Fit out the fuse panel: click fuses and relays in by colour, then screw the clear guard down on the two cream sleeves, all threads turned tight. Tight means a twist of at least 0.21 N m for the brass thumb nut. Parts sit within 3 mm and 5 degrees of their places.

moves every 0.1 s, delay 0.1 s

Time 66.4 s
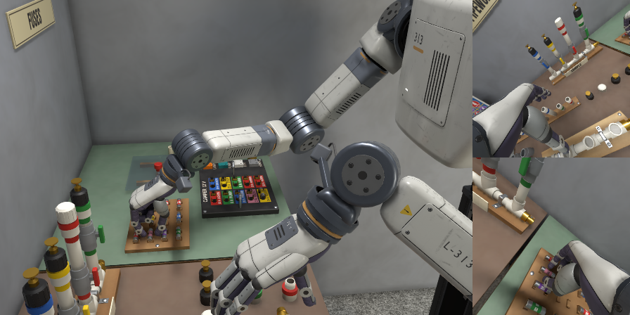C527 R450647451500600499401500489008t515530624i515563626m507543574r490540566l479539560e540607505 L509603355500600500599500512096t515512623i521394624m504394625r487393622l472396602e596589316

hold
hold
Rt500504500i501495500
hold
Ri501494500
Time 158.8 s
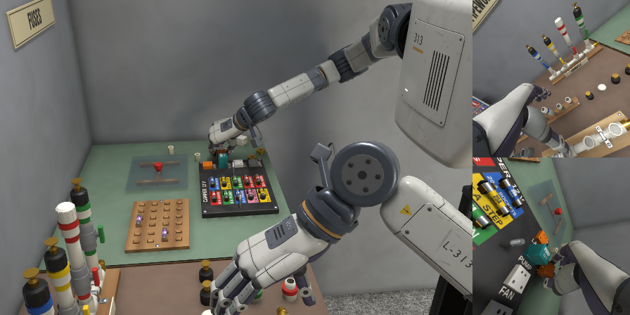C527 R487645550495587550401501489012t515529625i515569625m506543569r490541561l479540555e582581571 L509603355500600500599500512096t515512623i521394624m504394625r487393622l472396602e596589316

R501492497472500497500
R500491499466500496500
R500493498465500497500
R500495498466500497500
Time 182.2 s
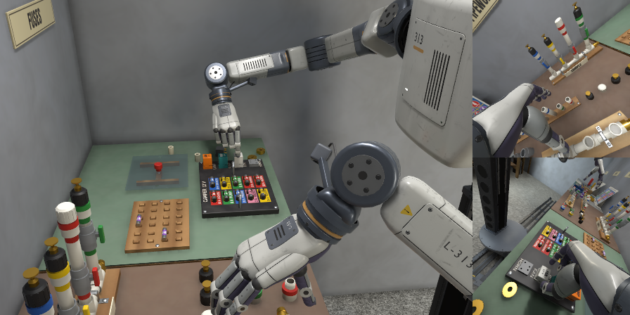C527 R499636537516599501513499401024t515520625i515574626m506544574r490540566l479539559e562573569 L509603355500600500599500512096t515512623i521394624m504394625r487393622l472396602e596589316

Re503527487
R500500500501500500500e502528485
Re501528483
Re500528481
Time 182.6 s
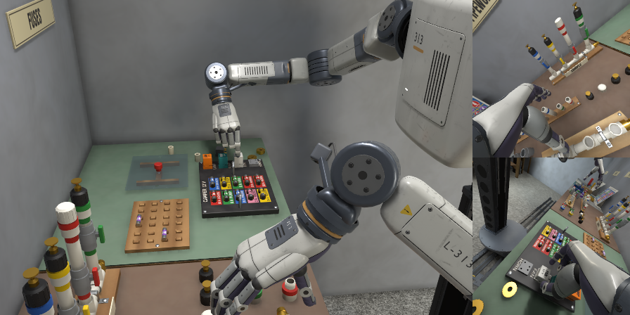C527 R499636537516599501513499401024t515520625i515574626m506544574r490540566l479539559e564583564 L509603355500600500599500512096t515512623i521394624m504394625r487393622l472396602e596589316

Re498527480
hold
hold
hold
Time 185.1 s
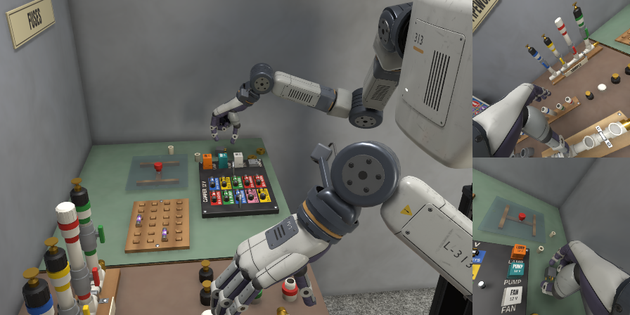C527 R489634553497600494409499541023t515520625i515573626m506544574r490540566l479539559e593609547 L509603355500600500599500512096t515512623i521394624m504394625r487393622l472396602e596589316

R494501509502539498500
R494502509502539498500
R494505509501539497500
R493508509501539497500
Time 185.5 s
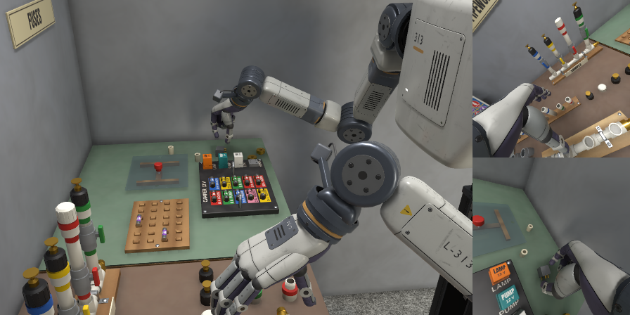C527 R487634557496600498441499580023t515520625i515573626m506544574r490540566l479539559e582616536 L509603355500600500599500512096t515512623i521394624m504394625r487393622l472396602e596589316

R493510509501539497500
R493512509501538498500
R495511508500533498500e466494485
R496509506500526498500
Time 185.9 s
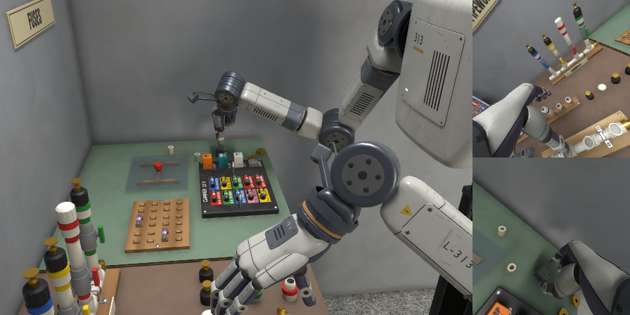C527 R485638560498600500488500599023t515520625i515573626m506544574r490540566l479539559e567616526 L509603355500600500599500512096t515512623i521394624m504394625r487393622l472396602e596589316

R498505504500515499500
R499502501500506499500
hold
hold
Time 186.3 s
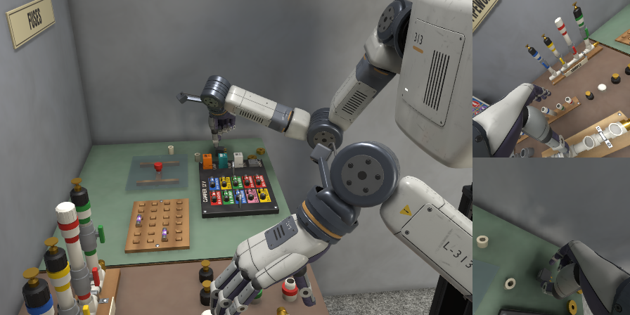C527 R484640562500600500512500599023t515520625i515573626m506544574r490540566l479539559e560615523 L509603355500600500599500512096t515512623i521394624m504394625r487393622l472396602e596589316

hold
R500505501
R501509501
R501514500
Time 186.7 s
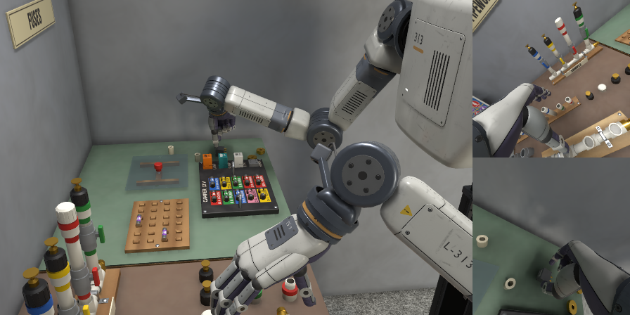C527 R484641562500600500512500599023t515520625i515573626m506544574r490540566l479539559e560614523 L509603355500600500599500512096t515512623i521394624m504394625r487393622l472396602e596589316

R501515500
R500515500
R500512500
R500509500
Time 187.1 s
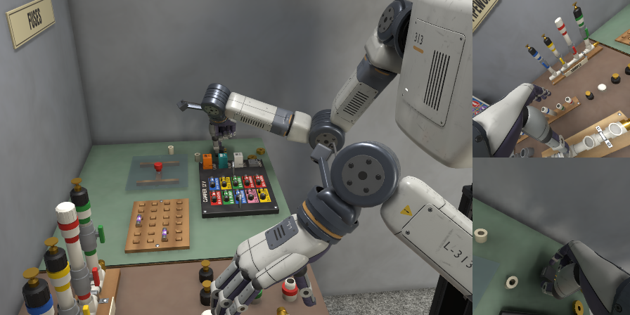C527 R484647562500600500512500599023t515520625i515573626m506544574r490540566l479539559e561615522 L509603355500600500599500512096t515512623i521394624m504394625r487393622l472396602e596589316

R500505500t500505500i500494500
hold
Rt500506500i500493500
R500500500t500505500i500493500
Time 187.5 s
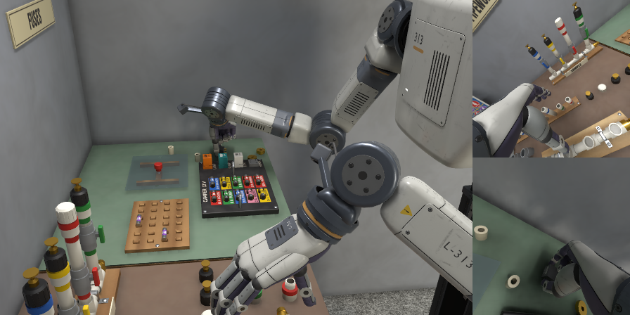C527 R484648562500600500511500599016t515524625i515568626m506544574r490540566l479539559e562616522 L509603355500600500599500512096t515512623i521394624m504394625r487393622l472396602e596589316

Rt500505500i500493500
Rt500503499i500496499
Rt501505499i501495498m500500498r500501498l500501498
R500496500m500500497r500500497
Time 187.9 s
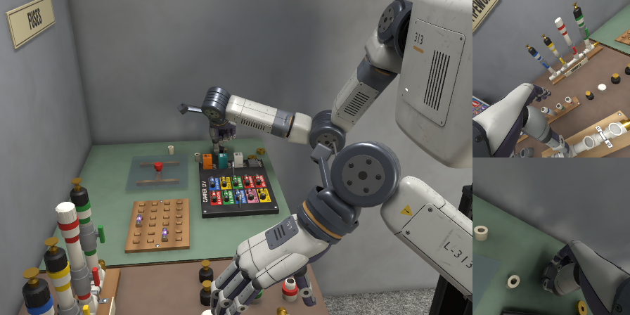C527 R484648562500600500511500599014t515526625i515565626m506544574r490540566l479539559e562616522 L509603355500600500599500512096t515512623i521394624m504394625r487393622l472396602e596589316

R501489500501498501500l500500497
R504476497501489502500t500505499m500500497r500500497l500500498
R510465493500479502500
R515454489499469503500e534503523
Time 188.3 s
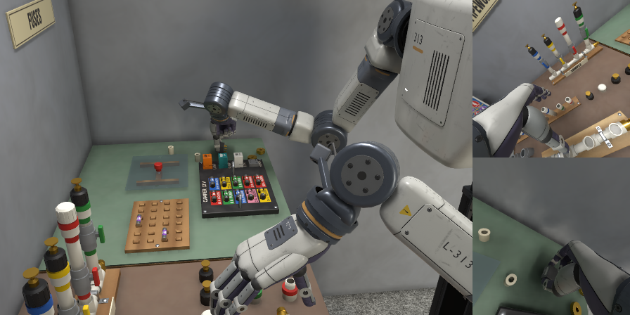C527 R485643561499600501503499600014t515526625i515565626m507544570r490540562l478540556e563616523 L509603355500600500599500512096t515512623i521394624m504394625r487393622l472396602e596589316

R518450487499462503500
R519455486499459503500
R519465486499458503500
R519478487498458503500
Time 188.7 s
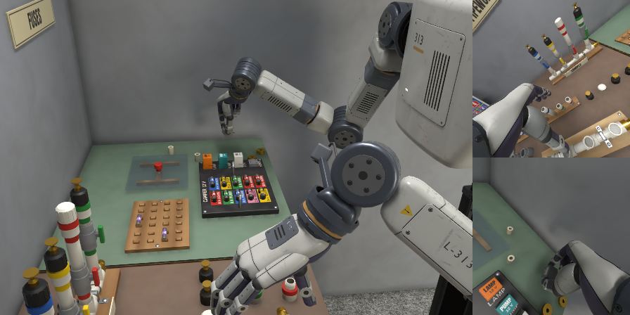C527 R491626556495600498457499590013t515526625i515565626m507544570r490540561l478540556e576616532 L509603355500600500599500512096t515512623i521394624m504394625r487393622l472396602e596589316

R518488487497459503500
R518496487496459502500
R518498487496459502500m500500499r500501499l501500499
R518500487496459502500
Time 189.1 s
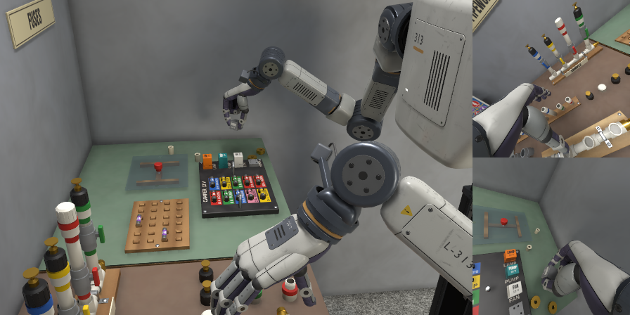C527 R498621551495600492416500554013t515526625i515565626m507544570r490540561l478540556e592614540 L509603355500600500599500512096t515512623i521394624m504394625r487393622l472396602e596589316

R518500487496459502500
R517501487495459501500
R517501488495459500500
R517501487495458499500
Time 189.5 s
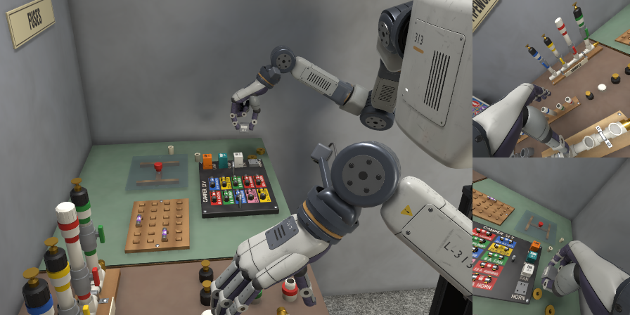C527 R505621546499599486400500503014t515526625i515565626m507544569r490541560l479540555e603609547 L509603355500600500599500512096t515512623i521394624m504394625r487393622l472396602e596589316

R517501487496459499500
R517500487496459499500
R517501486496459498500
R517502486496458497500
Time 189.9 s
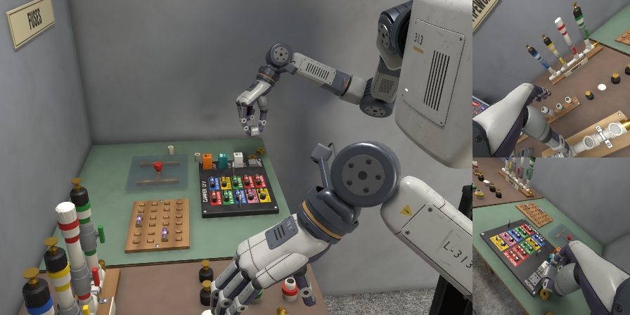C527 R512621541509598483413500451014t515526625i515565626m507544569r490541560l479540555e604602555 L509603355500600500599500512096t515512623i521394624m504394625r487393622l472396602e596589316

R516505485497459497500
R516513485497459496500
R516522485498459496500e477493508
R517534485498459496500e477490509
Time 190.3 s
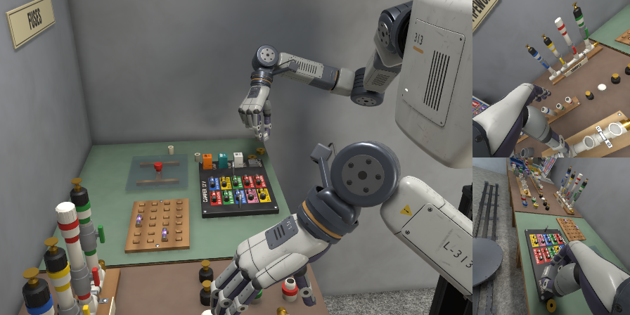C527 R519624535522597488451500413013t515526625i515565626m507544569r490541560l479540555e597596561 L509603355500600500599500512096t515512623i521394624m504394625r487393622l472396602e596589316

R516542485499460497500e477489509
R516546486499463496500e477493505
R513542488500469497500e478498500
R507528493500481498500e484497500
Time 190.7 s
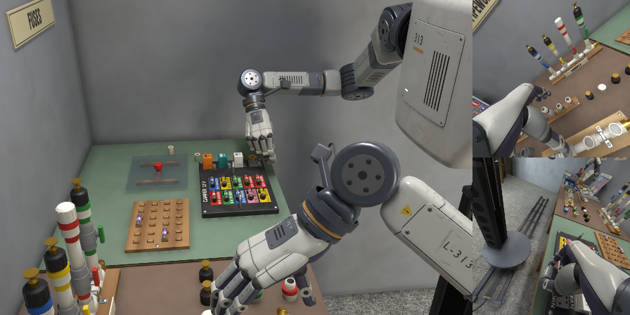C527 R526640530530595500500500400013t515526625i515565626m507544569r490541560l479540555e589593564 L509603355500600500599500512096t515512623i521394624m504394625r487393622l472396602e596589315

R501514497e490494503
R496503499
R493498499500500502500
R493494499499500510500
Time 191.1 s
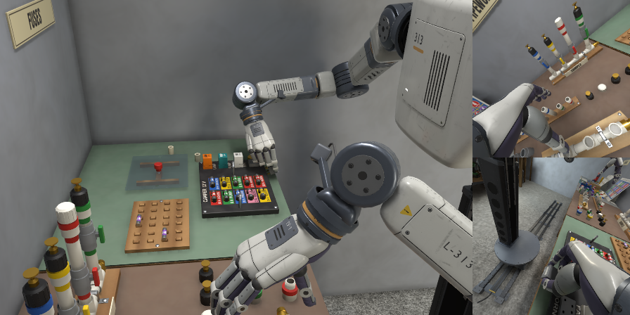C527 R526645529531595504511501401013t515526625i515565626m507544569r490541560l479540555e584592564 L509603355500600500599500512096t515512623i521394624m504394625r487393622l472396602e596589316

R494492499498500520500
R496493499496500530500
R497494499496500534500
R498497500496500533500
